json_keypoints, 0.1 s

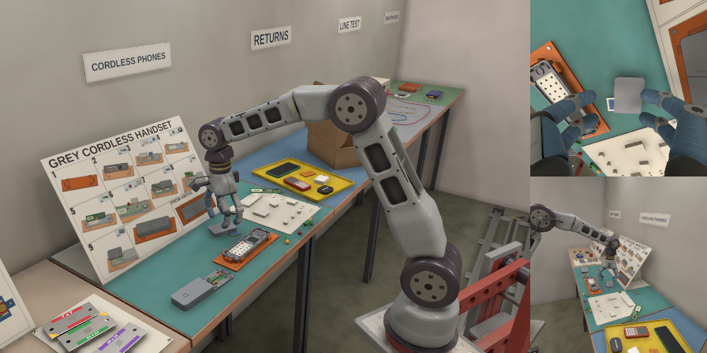R 632 -460 848, -3 5 -100, 5 -100 -5, 58, tips 18 -37 138, 18 37 138, -18 37 137, -18 -37 137. Base. Camera 1078 524 1467, -46 -79 -41, -87 50 2
{"arm": {"points": [635.7, -465.6, 968.0, 629.6, -421.4, 850.0, 633.6, -498.9, 846.3], "thumb": [18.4, -36.7, 137.9], "index": [18.4, 37.0, 137.6], "middle": [-18.4, 37.0, 137.1], "ring": [-18.4, -36.9, 137.3]}, "base": [0.0, 0.0, 0.000]}

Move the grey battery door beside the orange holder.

{"arm": {"points": [635.7, -480.8, 953.9, 630.9, -436.3, 836.0, 630.8, -513.9, 832.3], "thumb": [18.4, -36.9, 137.9], "index": [18.4, 36.9, 137.7], "middle": [-18.4, 36.9, 137.2], "ring": [-18.4, -36.8, 137.4]}, "base": [0.1, 0.0, 0.000]}
